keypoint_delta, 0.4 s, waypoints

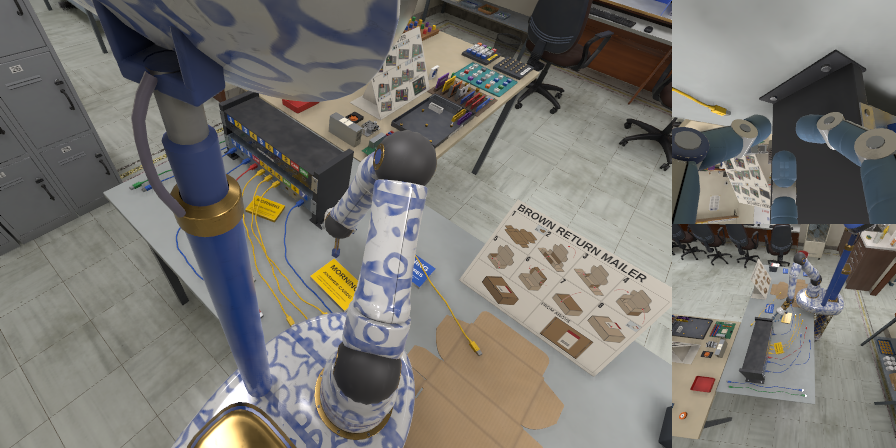R 81 836 716, 7 73 68, -83 -34 44, 22, tips 0 -19 147, 16 9 147, -17 10 146. Base. Camera 944, 6 77 64, 100 -8 0

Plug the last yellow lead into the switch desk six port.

R619506622462504502446502485t500500500i500500500m500500500 B500500500
